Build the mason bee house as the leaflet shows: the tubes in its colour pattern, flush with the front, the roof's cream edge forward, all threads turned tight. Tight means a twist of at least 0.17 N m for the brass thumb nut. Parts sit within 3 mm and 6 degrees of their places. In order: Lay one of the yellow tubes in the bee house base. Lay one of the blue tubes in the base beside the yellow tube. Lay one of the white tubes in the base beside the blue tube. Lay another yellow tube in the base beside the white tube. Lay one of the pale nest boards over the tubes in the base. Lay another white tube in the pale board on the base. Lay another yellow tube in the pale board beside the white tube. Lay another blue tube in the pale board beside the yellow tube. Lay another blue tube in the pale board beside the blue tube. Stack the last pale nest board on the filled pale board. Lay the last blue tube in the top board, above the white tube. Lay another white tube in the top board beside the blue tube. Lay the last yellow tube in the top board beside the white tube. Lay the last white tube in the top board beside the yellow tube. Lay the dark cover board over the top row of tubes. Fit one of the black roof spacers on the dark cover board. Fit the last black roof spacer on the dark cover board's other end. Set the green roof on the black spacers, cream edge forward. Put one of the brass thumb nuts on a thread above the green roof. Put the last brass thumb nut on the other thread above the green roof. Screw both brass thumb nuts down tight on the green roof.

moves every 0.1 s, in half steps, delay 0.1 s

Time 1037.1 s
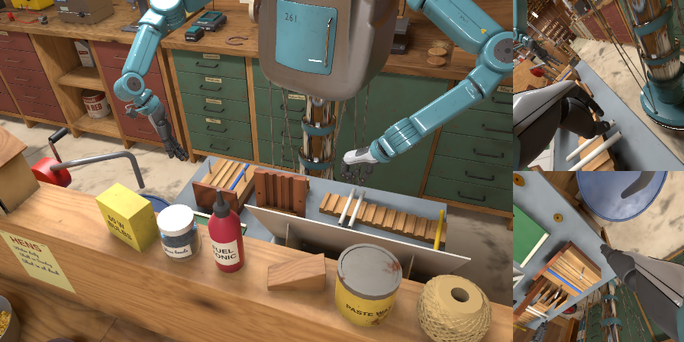C540 R445671486592529475477594525030t555604574i527644597m504653602e432598551 L562700462500600500590500456005t515468624i516439626m506456574e639613467

L502528500
L502526498
L500524498
L500520500t500497500i500504500
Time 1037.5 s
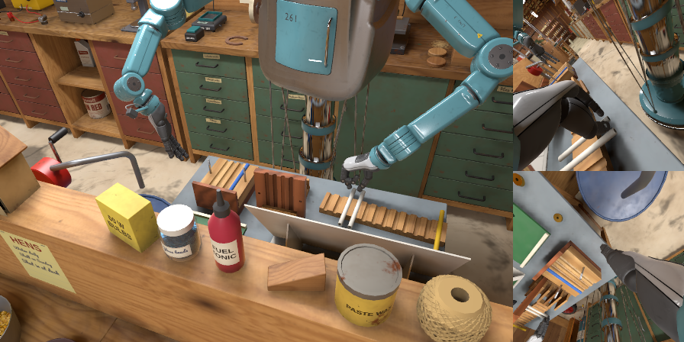C540 R445671486592529475477594525030t555604574i527644597m504653602e432598551 L562706462500600500590500456005t515468624i516439626m506456574e637616468

L500512500500502500500t500495500i501506500
Li501507500
Lt500499500i500503499
Lt501496499i501506498m500500499
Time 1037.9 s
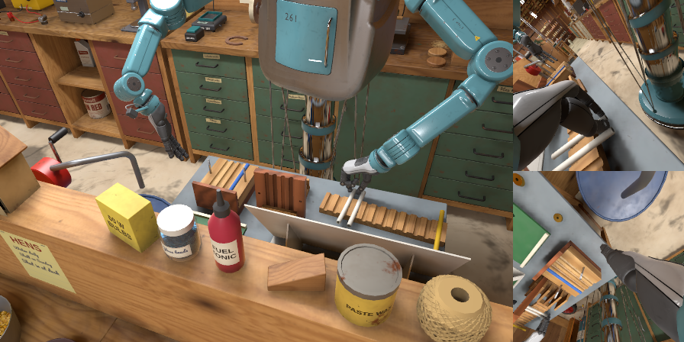C540 R445671486592529475477594525030t555604574i527644597m504653602e432598551 L562708462500600500590500456001t515466625i516442627m506456574e636618468

Lt501491497i501510496m500500497
Lt501487496i502512496
Lm500500497
L500488500i502513496m500500497
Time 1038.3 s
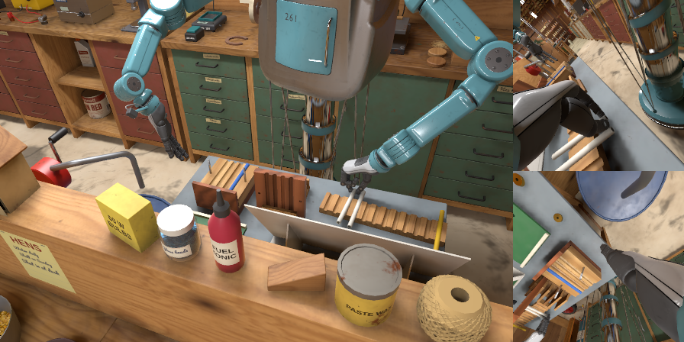C540 R445671486592529475477594525030t555604574i527644597m504653602e432598551 L562707462500600500590500456000t515465624i516443626m506456571e636617468

L500470502t501488496m500500497
L487456516m500500497
L465450539
L445450560m500500497
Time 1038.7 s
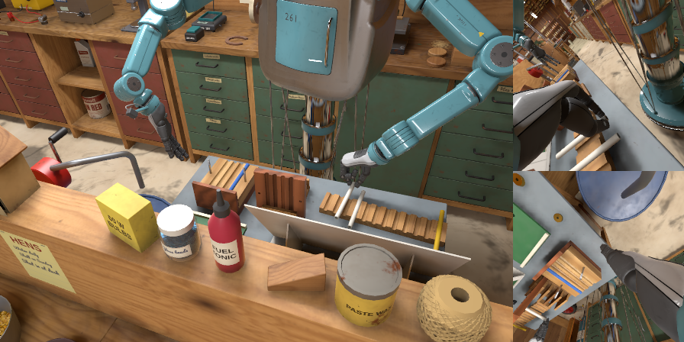C540 R445671486592529475477594525030t555604574i527644597m504653602e432598551 L559699466500600500590500456000t515465624i516444626m506456568e638614467

L435454572502498498500
L428458575
L425458572502498500500m500500497
L418460565502498500500
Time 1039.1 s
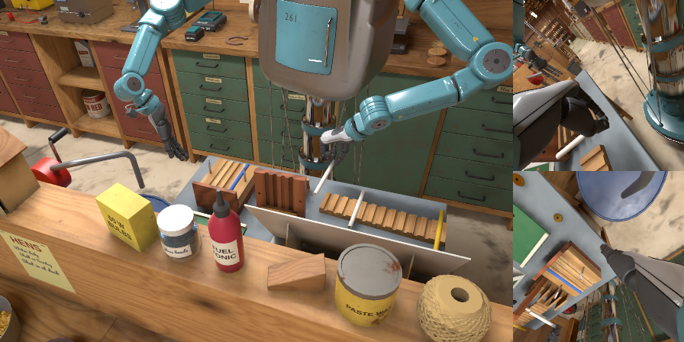C540 R445671486592529475477594525030t555604574i527644597m504653602e432598551 L544690482501600501590500457000t515465624i516444626m507456565e632620467

L411460556502498500500
L404460541502498500500m500499498
L400462528
L396464515502498500500
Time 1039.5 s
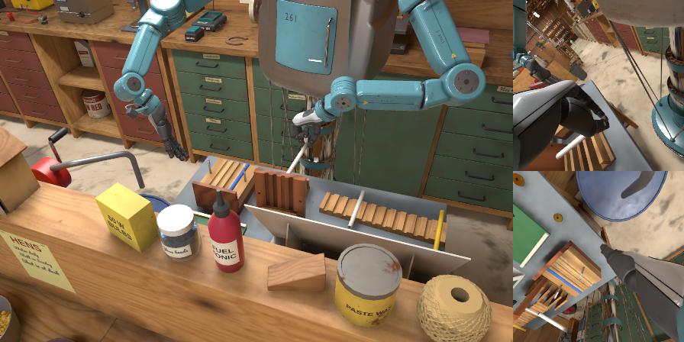C540 R445671486592529475477594525030t555604574i527644597m504653602e432598551 L524681491501600502591500458000t515465624i516444626m507455563e615632468

L394466502
L393468494500498500500
L392468492500498500500
L392476492500498500500
